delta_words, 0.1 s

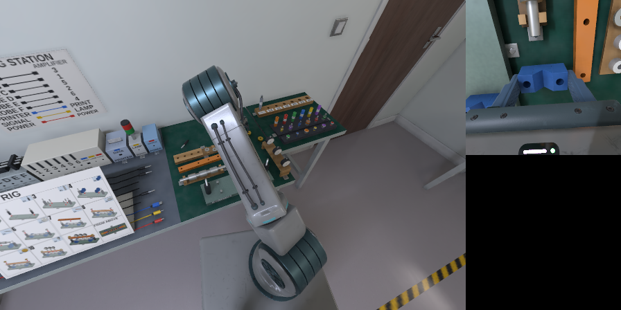R 16 718 551, 0 100 0, -37 0 93, 70. Base. Head -9 52. Camera 770, 0 78 62, 100 0 0

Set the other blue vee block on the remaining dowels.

R left 15 up 33 near 28 tipaway 0 close 10 B500500500 E501500
